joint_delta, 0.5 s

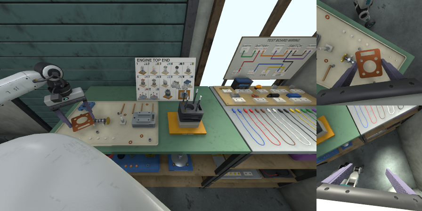R joints -27 129 46 102 -54 93 -142, 405 -302 299, 0 0 -100, 0 -100 0, 128. L joints 104 118 -100 111 -95 97 -115, 213 576 83, -4 -1 -100, -95 32 3, 92. Torso joints 390. Base. Head 34 42. Camera 139 47 506, 62 42 -67, 56 -83 0

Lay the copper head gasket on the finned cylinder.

R500500500500500500499500 L499347554576573539839490 B500500500
